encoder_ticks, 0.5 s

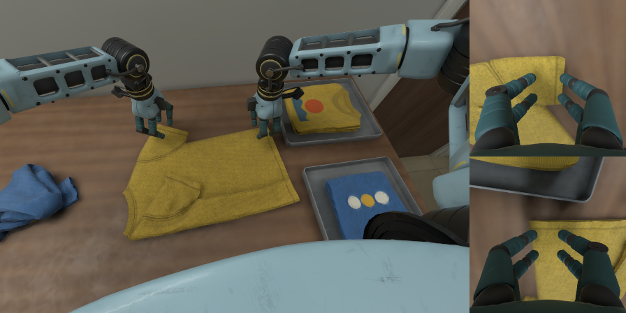R joints 98 46 -114 103 -88 72 56, 465 -191 48, -1 0 -100, -100 0 1, 30, tips 19 -23 131, 19 23 131, -19 23 131, -19 -23 131. L joints 95 21 -112 74 -80 71 19, 544 101 47, 0 0 -100, 85 -53 1, 35, tips 19 26 131, 19 -25 131, -19 -25 131, -19 25 131. Torso joints 679. Base. Head -14 60. Camera 119 -17 542, 48 -12 -87, -25 -97 0
3166,2567,755,3224,1043,2864,2685,30,19,-23,131,19,23,131,-19,23,131,-19,-23,131,3130,2286,770,2895,1140,2859,2267,35,19,26,131,19,-25,131,-19,-25,131,-19,25,131,679,0,0,2048,1885,2732

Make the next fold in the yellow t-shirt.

3136,2553,746,3199,1025,2838,2681,29,19,-23,131,19,23,131,-19,24,130,-19,-24,130,3105,2277,762,2881,1128,2838,2266,35,19,26,131,19,-26,131,-19,-25,131,-19,25,131,679,0,0,2048,1883,2731
